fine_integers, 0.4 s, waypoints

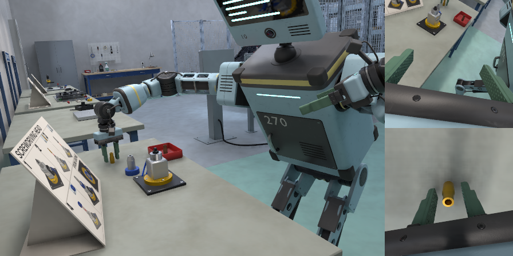R 543 -575 23, -1 0 -100, 100 4 -1, 40. L 329 224 296, 15 -89 -42, -97 -21 9, 110. Base. Camera 1000 614 432, -59 -77 -24, -78 62 -7
54268,-57523,2335,-21713,-22624,41,3982,32867,22386,29607,17238,-13173,10096,11000,0,0,0

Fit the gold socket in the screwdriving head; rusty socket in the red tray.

54263,-57509,1791,-21726,-22635,29,0,32861,22399,29606,17236,-13173,10098,11000,6,-15,0
